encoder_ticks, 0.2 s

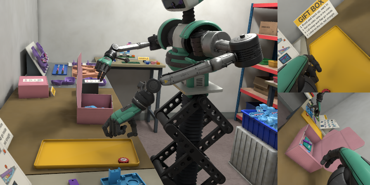R joints 11 78 -19 118 119 -38 -78, 447 -208 140, 39 26 -89, 15 93 34, 50, tips 15 14 124, 24 79 125, 7 80 126, -10 40 66, -21 39 59. L joints 77 102 -95 112 70 -31 25, 414 471 73, -1 -2 -100, -100 -5 1, 30, tips 16 -15 107, 16 -79 107, 6 -43 74, -10 -40 66, -21 -40 59. Torso joints 256. Base. Camera 546 1434 495, -18 -95 -25, -98 17 6
2179,2934,1831,3390,3403,1621,1158,50,15,14,124,24,79,125,7,80,126,-10,40,66,-21,39,59,2922,3208,969,3324,2840,1693,2329,30,16,-15,107,16,-79,107,6,-43,74,-10,-40,66,-21,-40,59,256,0,0,2048

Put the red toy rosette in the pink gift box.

2179,2934,1831,3389,3403,1621,1157,50,15,14,124,24,80,125,7,80,126,-10,40,67,-21,39,59,2911,3224,970,3286,2828,1698,2371,31,16,-15,107,16,-79,107,6,-43,74,-10,-40,66,-21,-40,59,256,0,0,2048
